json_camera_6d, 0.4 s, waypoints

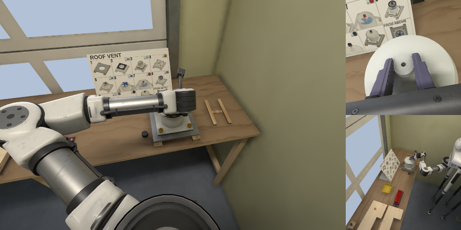R -3 -84 641, -16 -19 97, 98 -15 13, 29. Base. Camera 606, 0 -68 -73
{"arm": {"position": [-0.003, -0.084, 0.641], "rotation": [-0.123, -0.969, -0.213, 0.979, -0.154, 0.134], "gripper": 0.029}, "base": [0.000, 0.000, 0.000]}

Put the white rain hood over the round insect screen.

{"arm": {"position": [-0.004, -0.077, 0.647], "rotation": [-0.123, -0.970, -0.211, 0.979, -0.154, 0.135], "gripper": 0.001}, "base": [0.000, 0.000, 0.000]}
